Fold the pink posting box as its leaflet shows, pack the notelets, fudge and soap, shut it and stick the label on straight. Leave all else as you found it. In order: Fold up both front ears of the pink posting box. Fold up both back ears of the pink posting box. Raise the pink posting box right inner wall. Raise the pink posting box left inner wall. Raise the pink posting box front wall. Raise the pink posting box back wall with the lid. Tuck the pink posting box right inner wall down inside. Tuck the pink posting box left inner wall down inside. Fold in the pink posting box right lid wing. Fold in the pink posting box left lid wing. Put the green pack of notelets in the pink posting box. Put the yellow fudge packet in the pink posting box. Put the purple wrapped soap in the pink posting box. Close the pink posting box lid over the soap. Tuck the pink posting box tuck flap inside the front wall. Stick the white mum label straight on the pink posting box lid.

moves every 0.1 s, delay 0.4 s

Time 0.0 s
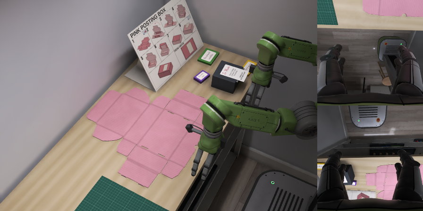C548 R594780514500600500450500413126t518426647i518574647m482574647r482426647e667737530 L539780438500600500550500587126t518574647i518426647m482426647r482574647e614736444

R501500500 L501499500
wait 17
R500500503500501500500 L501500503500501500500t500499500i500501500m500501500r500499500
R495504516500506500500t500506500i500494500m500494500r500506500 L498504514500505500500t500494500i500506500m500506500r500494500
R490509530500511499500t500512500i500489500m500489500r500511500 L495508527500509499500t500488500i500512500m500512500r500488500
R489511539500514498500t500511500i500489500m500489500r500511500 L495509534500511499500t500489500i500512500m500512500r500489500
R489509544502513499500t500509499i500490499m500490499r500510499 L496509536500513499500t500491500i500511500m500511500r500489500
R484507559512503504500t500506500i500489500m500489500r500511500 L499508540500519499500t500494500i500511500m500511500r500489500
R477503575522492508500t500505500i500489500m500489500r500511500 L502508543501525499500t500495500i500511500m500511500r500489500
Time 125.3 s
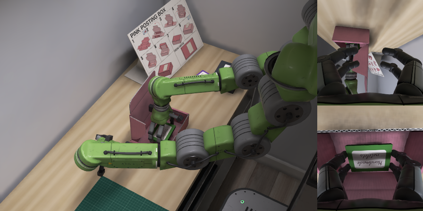C548 R500813493501600500455501410099t518440648i518555647m482556648r482441647e575735498 L460787457524571567406500534050t518533632i518467632m482467632r482533632e523736416

Rt500499500i500501500m500501500r500499500
Rt500498500i500501500m500501500r500499500
Rt500498500i500502500m500502500r500498500
Rt500495500i500507500m500506500r500495500
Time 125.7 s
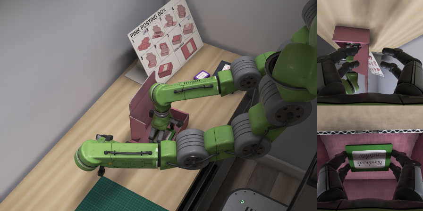C548 R500820493500600500456500410100t518440648i518556647m482556648r482441647e574737498 L460787457524571567406500534050t518533632i518467632m482467632r482533632e523736416

Rt500496499i500508500m500507500r500494500
Rm500506499r500497500
Ri500503499
hold
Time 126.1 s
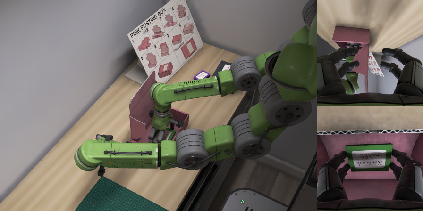C548 R500820493500600500456500410105t518437648i518558647m482559648r482438647e575737498 L460787457524571567406500534050t518533632i518467632m482467632r482533632e523736416

hold
hold
hold
hold
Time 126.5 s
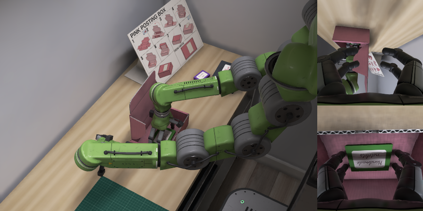C548 R500820493500600500456500410117t518433647i518566647m482566647r482433647e575737498 L460787457524571567406500534050t518533632i518467632m482467632r482533632e523736416

R501499502
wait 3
R503485499
R505470499
R509458497
R514454499500502499500t500502500i500498500m500498500r500502500e514495500
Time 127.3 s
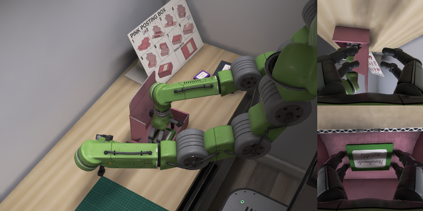C548 R500820494500600500455500410117t518433647i518566647m482566647r482433647e575737499 L460787457524571567406500534050t518533632i518467632m482467632r482533632e523736416

R525461510500508499500t500506501i500493502m500494502r500506502e523498505 Le498500500
R535473524500514499500t500503500i500498500m500498500r500502500
R539487536499517499500i500497500m500498500r500502500
R536495545499518499500t500504501i500492501m500492501r500508501
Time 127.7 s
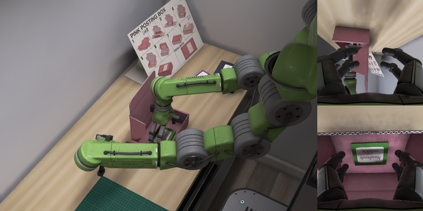C548 R501810493499600500456500410117t518433647i518566647m482566647r482434647e578735498 L460787457524570567406500534050t518533632i518467632m482467632r482533632e523736416

R533499549500519499500t500502499i500498499m500498499r500502499
R531499550501518499500t500502500i500496500m500496500r500504500
R531500550501518499500t500499499i500501499m500502499r500498499
R531500550500518499500t500501500i500498500m500499500r500501500
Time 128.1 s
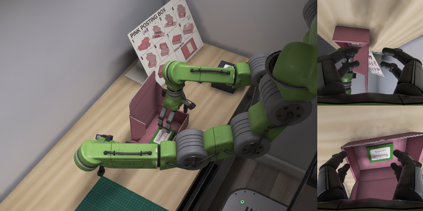C548 R513798501499600500441499419109t518437647i518562647m482563647r482437647e591736502 L460787457524570567406500534050t518533632i518467632m482467632r482533632e523736416

R531500550500518499500t500506501i500490501m500491501r500509501
R531499550501518499500t500505500i500497500m500496500r500504500
R531499549501517499500t500501500m500500499r500500499
R532500549501517500500t500504500i500495500m500496500r500504500
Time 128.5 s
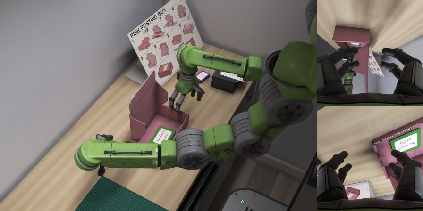C548 R526797522499600500422499437102t518440647i518558647m482558647r482441647e602737507 L460787457524570567406500534050t518533632i518467632m482467632r482533632e523736416

R535500546501518500500t500500499i500500499m500500499r500500499
R538500543501518499500t500504500i500498500m500497500r500503500
R542501540501518499500i500497500m500497500r500503500
R544501538501518500500t500507500i500490500m500490500r500510500
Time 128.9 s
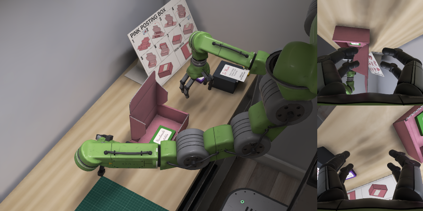C548 R538797542500600499409500459093t518444647i518553647m482554647r482446647e609737511 L461787457524570567406500534050t518533632i518467632m482467632r482533632e523736416

R546501536500518500500t500503500i500498500m500498500r500503500
R546501535500517499500t500503500i500497500m500496500r500504500e509504504
R546501535501517499500t500508500i500490500m500490500r500510500
R546501535501517499500t500502500i500499500m500498500r500502500
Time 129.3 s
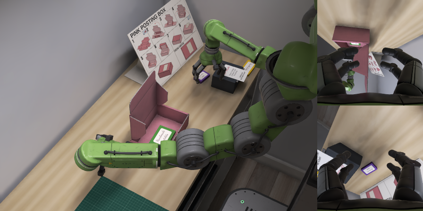C548 R553798561500600500401500484088t518447647i518551647m482552647r482448647e614737513 L461787457524570567406500534050t518533632i518467632m482467632r482533632e523736416

R546500536501518499500i500499500m500499500r500501500
R546501536501518499500t500503500i500495499m500494499r500506499
R545501535501518500500t500500499i500500499m500500499r500500499
R545501535500517500500t500505500i500494499m500494499r500506499
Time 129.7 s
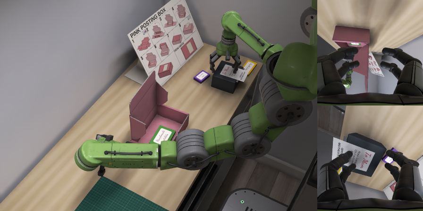C548 R572798576500600499400500509075t518453647i518544647m482544647r482456647e619738514 L461787457524571567406500534050t518533632i518467632m482467632r482533632e523737416

R546500536500517499500t500502497i500502497m500502497r500498497
R543500534501516499500t500505500i500498500m500498500r500502500
R528500521501511499500t500509499i500491499m500491499r500509499
R511500508t500501500i500500499m500499500r500501500
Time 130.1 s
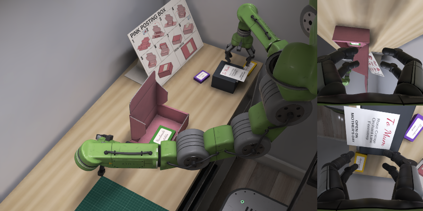C548 R591799591499600500406500535067t518456647i518539646m482539646r482461646e621738520 L461787457524571567406500534050t518533632i518467632m482467632r482533632e523737416

Rt500504499i500494498m500494498r500506498
Rt500507498i500490497m500490497r500510497
Ri500488497m500488497r500512497
Rt500493499i500510500m500510500r500490500
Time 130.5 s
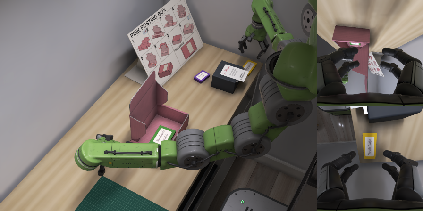C548 R607799604500600499416500554059t518462646i518537645m482537645r482463645e623737528 L461787458524571567406500534050t518533632i518467632m482467632r482533632e523737416

Rm500515501r500485501
hold
R500500499
hold
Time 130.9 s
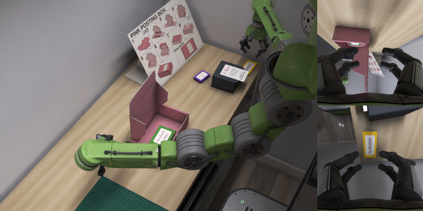C548 R607799604500600500416500554041t518469644i518526642m482526642r482474642e623737529 L461787457524571567406500534050t518533632i518467632m482467632r482533632e523737416

hold
hold
R499516497
R498531494500501500500
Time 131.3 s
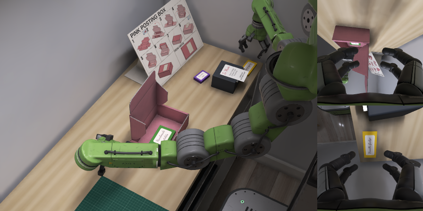C548 R607799604500600500416500554065t518459644i518540643m482541643r482459643e623737528 L461787458524571567406500534050t518533632i518467632m482467632r482533632e523737416

R498537493500502500500
R498532495
R499526497
R500520499
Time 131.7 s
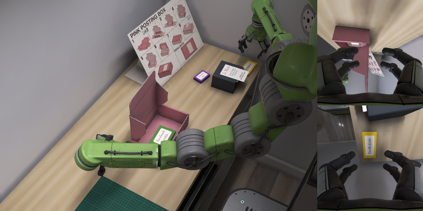C548 R607801603500600500416500554066t518459644i518541643m482541643r482459643e623738528 L461787457524571567406500534050t518533632i518467632m482467632r482533632e523737416

R501517499
R500516499
R500510499
hold
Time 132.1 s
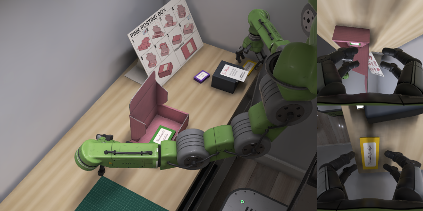C548 R606815601500600499417501556066t518459644i518541643m482541643r482459643e622742527 L461787457524571567406500534050t518533632i518467632m482467632r482533632e523737416

hold
Rt500502496i500498496m500498496r500502496
R501499500t500505493i500495493m500495493r500505493
hold
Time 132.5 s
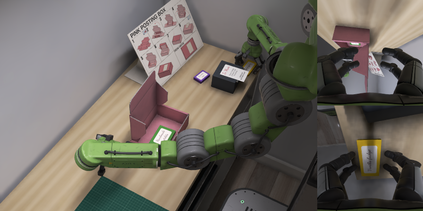C548 R606822601500600499417501556066t518459644i518541643m482541643r482459643e622744528 L461787457524571567406500534050t518533632i518467632m482467632r482533632e523737416

Rt500503495i500497495m500497495r500503495
Rt500502500i500499500m500498500r500502500
Rt500503503i500493500m500493500r500507500
Rt500499501i500500499m500500499r500500499
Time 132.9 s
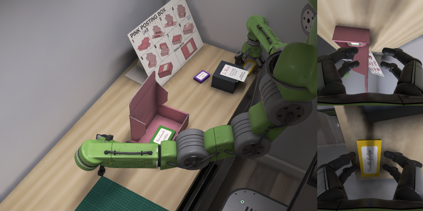C548 R606822601500600500417500556061t518461640i518538640m482538640r482462640e622744528 L461787457524571567406500534050t518533632i518467632m482467632r482533632e523737416

Rt500501500i500498499m500498499r500502499
R501500499t500504498i500494497m500494497r500506497
R501503500t500508497i500488495m500488495r500512495
R501505500t500498498i500502497m500502497r500498497
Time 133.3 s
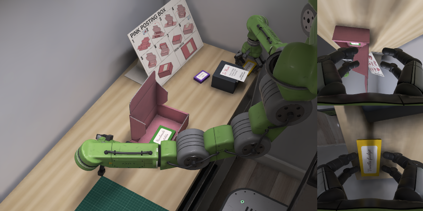C548 R606822601500600500417501556053t518465638i518534636m482534637r482466637e622744528 L461787457524571567406500534050t518533632i518467632m482467632r482533632e523737416

R501507499t500498498i500503500m500503500r500498500
R501509499t500502498i500501501m500500501r500502500
R501507499t500503499i500497501m500497501
Rt500500498i500502499m500502499r500498499
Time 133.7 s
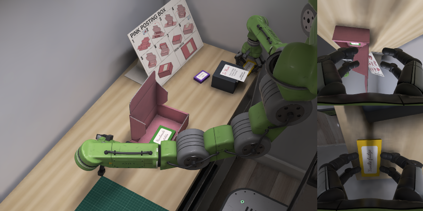C548 R606822601500600500417500556045t518468636i518529634m482529634r482470634e622744528 L461787457524571567406500534050t518533632i518467632m482467632r482533632e523737416

Ri500503499
Rt500499498i500503499r500497499
Rm500502499r500499500
Rm500501500
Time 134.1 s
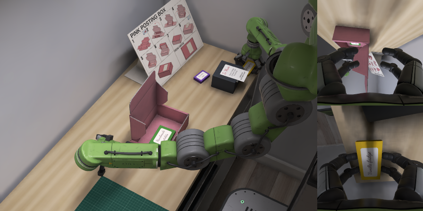C548 R606824601500600500417501556047t518468634i518531633m482531634r482469633e622745528 L461787457524571567406500534050t518533632i518467632m482467632r482533632e523737416

Ri500499500m500499500
R501500500t500501500i500498499m500498499r500502499
Rt500505499i500494498m500494498r500506498
hold
R501499500t500499501i500501500m500500499r500500499
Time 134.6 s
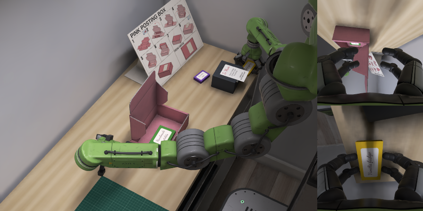C548 R606825601500600500417501556051t518467632i518534632m482534632r482466633e622745528 L461787457524571567406500534050t518533632i518467632m482467632r482533632e523737416

Rt500501500i500496499m500496499r500503499
Rt500505498i500491497m500490497r500509497
Rt500509497i500486495m500486496r500514496
hold
Ri500488496
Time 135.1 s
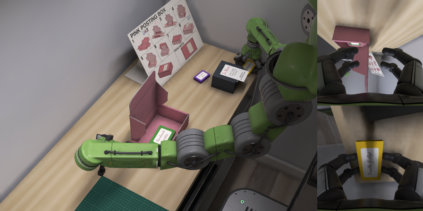C548 R606825601500600500417501556048t518468632i518532631m482532631r482468631e622745528 L461787457524571567406500534050t518533632i518467632m482467632r482533632e523737416

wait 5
R500499499
hold
hold
R501486500
R501471500
R501458500
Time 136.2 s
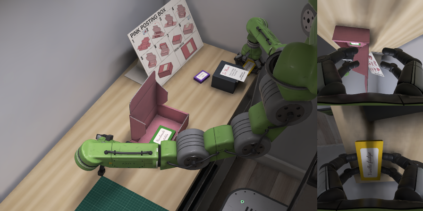C548 R606825601500600500417501556045t518469631i518530631m482530631r482470631e622745528 L461787457524571567406500534050t518533632i518467632m482467632r482533632e523737416

R500453498
R496450496500498500500
R490455492499496500500
R476471482499490500500
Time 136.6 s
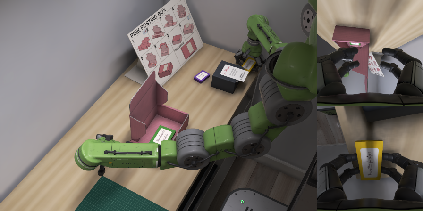C548 R606819601500600500417500556045t518469632i518530631m482530631r482470631e622743527 L461787458524571567406500534050t518533632i518467632m482467632r482533632e523737416

R464489472499485500500
R458498466499483500500
R457500465499483500500
R457500465499482501500
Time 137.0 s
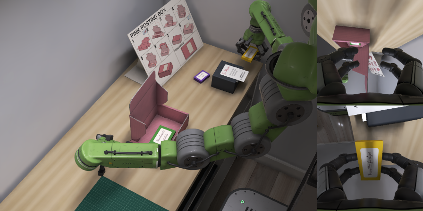C548 R604800600500600501415500553045t518469631i518530631m482530631r482470631e622737525 L461787457524571567406500534050t518533632i518467632m482467632r482533632e523737416

R457501465499482501500
R457500466499482501500
R457500465499482501500
R457500465499482501500
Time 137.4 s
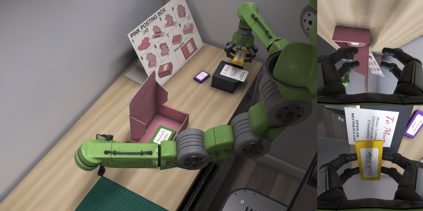C548 R587797587501600501406501533045t518469631i518530631m482530631r482470631e621736517 L461787457524571567406500534050t518533632i518467632m482467632r482533632e523737416

R457500465499482501500
R457500465499482501500
R458500464499482501500
R461500461499482501500
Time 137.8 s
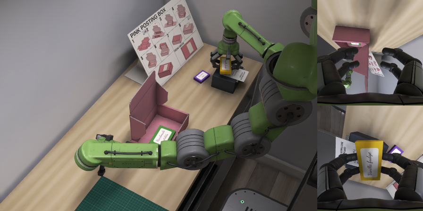C548 R569797573501600500400501508045t518469631i518530631m482530631r482470631e618736514 L461787457524571567406500534050t518533632i518467632m482467632r482533632e523737416

R465500459499482501500e486502496
R469500456499482501500e488503494
R472499453499483501500e488501493
R473498452499483500500e487500493 Le499498500
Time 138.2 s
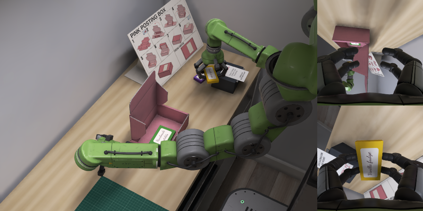C548 R551797558501600500402501482045t518469631i518530631m482530631r482470631e613736513 L461787457524571567406500534050t518533632i518467632m482467632r482533632e523737416

R473499453500482500500
R473500453499482501500t500508497i500489497
R474499453499483501500
R474499453499483501500
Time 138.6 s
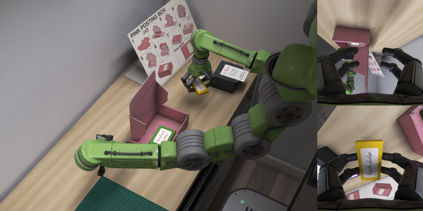C548 R537797540501600500410500457045t518469631i518530631m482530631r482470631e608737510 L461787457524571567406500534050t518533632i518467632m482467632r482533632e523737416

R473499453499482501500
R472500454499482501500
R470501455499482501500
R467506460499483501500
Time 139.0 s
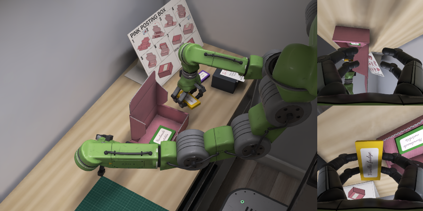C548 R526797520501600500423501436045t518469631i518530631m482530631r482470631e601736507 L460787457524571567406500534050t518533632i518467632m482467632r482533632e523737416

R465509467499484501500
R477506481499490501500
R492501494500496501500
hold
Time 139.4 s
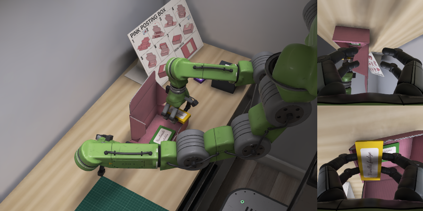C548 R513798501501600500442500418045t518469631i518530631m482530631r482470631e590734502 L460787457524571567406499534050t518533632i518467632m482467632r482533632e523737416

hold
hold
hold
R500500501
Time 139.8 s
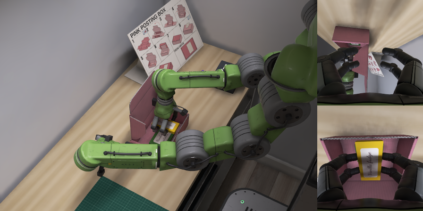C548 R503801491501600500456501410045t518469631i518530631m482530631r482470631e580733498 L460787457524571567406500534050t518533632i518467632m482467632r482533632e523737416

hold
hold
hold
R502499501
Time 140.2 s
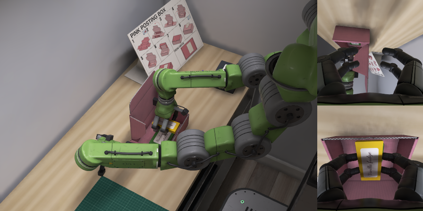C548 R504801492500600500456500410045t518469631i518530631m482530631r482470631e580733498 L461787457524571567406499534050t518533632i518467632m482467632r482533632e523737416

R502499501
R498507502
R492522504
R491534505
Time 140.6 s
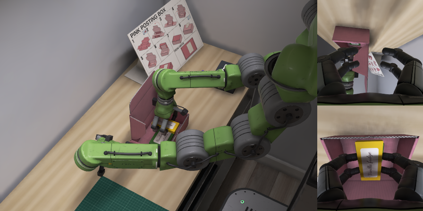C548 R503801492500600500456500410045t518469631i518530631m482530631r482470631e580733498 L460787457524571567406500534050t518533632i518467632m482467632r482533632e523737416

R495540504
R500535502
R502524500
R502512500t500504499i500494499m500494499r500506499
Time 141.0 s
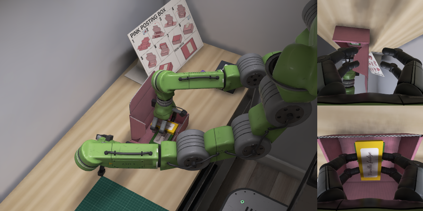C548 R502805492501600500456500410045t518469631i518530631m482530631r482470631e578733498 L461787457524571567406499534050t518533632i518467632m482467632r482533632e523737416

Rt500501500i500499500m500499500r500501500
R502500500t500499500i500501500m500501500r500499500
Rt500499502i500501499m500501499r500499499
Rt500498504i500502501m500502501r500498501
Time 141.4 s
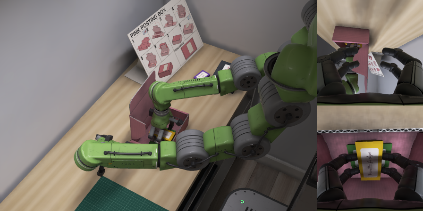C548 R500819493501600500456500410045t518469631i518530631m482530631r482470631e574736498 L460787457524571567406500534050t518533632i518467632m482467632r482533632e523737416

Rt500498504i500502502m500502502r500497502
Rt500498504i500503503m500503503r500497503
Rt500498503i500502503m500502503r500498503
Rt500497502
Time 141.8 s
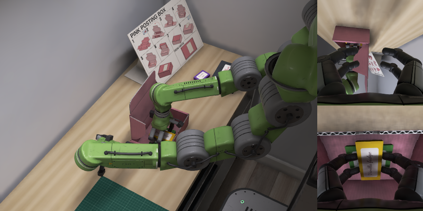C548 R500820493500600500456500410048t518468632i518532631m482532631r482468631e575737498 L461787457524571567406500534050t518533632i518467632m482467632r482533632e523737416

Rt500497500
Rt500498498
Rt500499498
hold
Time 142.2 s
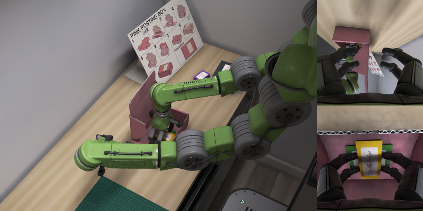C548 R500820493500600500456500410053t518467636i518535634m482536634r482465634e575737498 L461787457524571567406500534050t518533632i518467632m482467632r482533632e523737416

hold
R503487500t500501501
R504472499
R507457497t500500501i500501501m500500501r500499501
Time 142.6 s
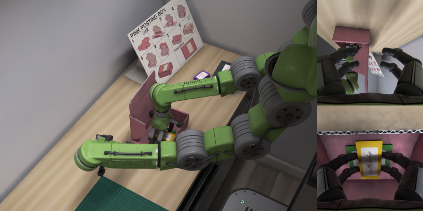C548 R500820493500600500456500410054t518465635i518535635m482536635r482464635e575737498 L460787457524571567406500534050t518533632i518467632m482467632r482533632e523737416

R513453498t500497502i500502503m500502503r500497503
R523459509500502500500i500502503m500502503r500498503
R533471523500504499500t500497503i500502503m500502503r500498503
R535485537500504499500t500497504i500502504m500502504r500498504
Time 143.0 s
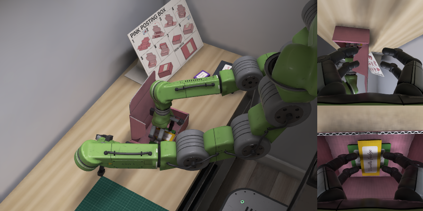C548 R501815493500600500456500410053t518466635i518535635m482536635r482464635e577736498 L460787457524570567406500534050t518533632i518467632m482467632r482533632e523737416

R531493546500504499500t500498502i500501502m500501502r500499502e524507515 Le499498500
R526499551500504498500t500496504i500503504m500503504r500498504
R523500553500505499500t500498502i500501502m500501502r500499502
R523500553500505499500t500497505i500503505m500503505r500497505
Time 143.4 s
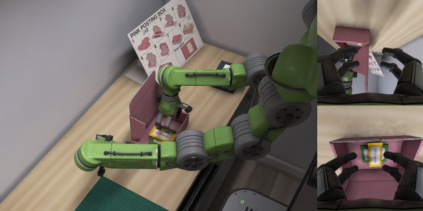C548 R509799497499600500453500412059t518463638i518538638m482538638r482462638e587734500 L460787457524570567406500534050t518533632i518467632m482467632r482533632e523737416

R523500553500504499500t500500502i500501502m500501502r500499502
R523500553501504500500t500496503i500504503m500504503r500496503
R523500553501504500500t500498502i500501502m500501502r500499502
R523500553501504500500t500495502i500504502m500504502r500496502
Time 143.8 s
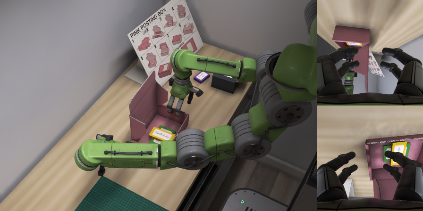C548 R520798517500600499448499415067t518459642i518541642m482541642r482459643e597737506 L461787457524570567406500534050t518533632i518467632m482467632r482533632e523737416

R522500553501504500500t500498501i500501501m500501501r500499501
R523500553501504499500t500496500i500504500m500504500r500496500
R523500552500505499500
R522500552501505500500t500496500i500504500m500504500r500496500
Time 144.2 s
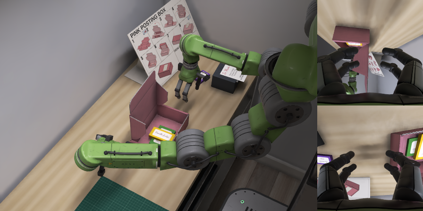C548 R529798539500600499443499418073t518455646i518545646m482545646r482455646e602738512 L461787457524570567406500534050t518533632i518467632m482467632r482533632e523737416

R523500552501504500500t500498500
R523500553501504500500t500496500i500504500m500504500r500496500
R521500549501504500500
R514500531
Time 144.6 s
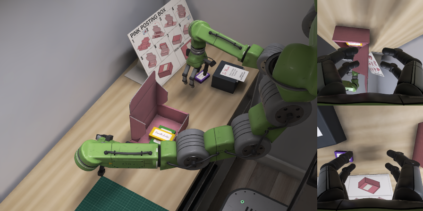C548 R538798561500600499438499421080t518452647i518548647m482548647r482452647e602738519 L460787457524571567406500534050t518533632i518467632m482467632r482533632e523737416

R506499511501501500500
hold
hold
R500499499
